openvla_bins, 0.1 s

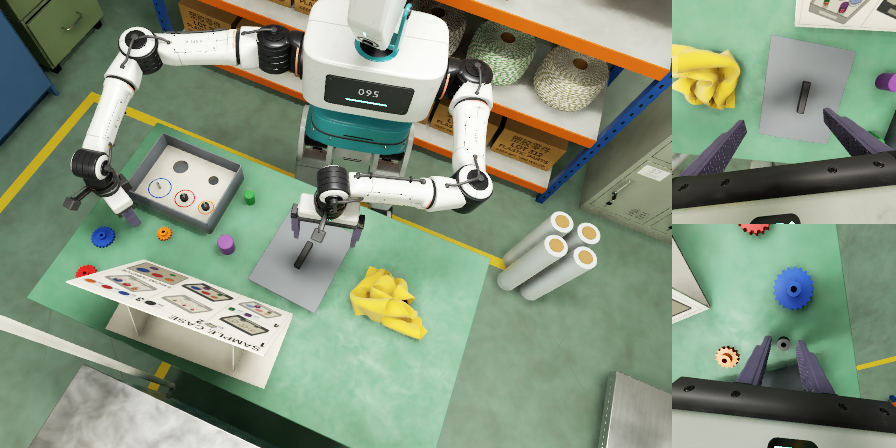R -556 -22 1227, -8 41 91, -67 -70 26, 42. L -27 31 1113, -8 41 91, -99 -16 -1, 128. Base. Camera 1171, 8 -41 -91

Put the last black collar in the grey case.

128 129 130 128 128 128 83 128 128 128 128 128 128 255 128 128 128
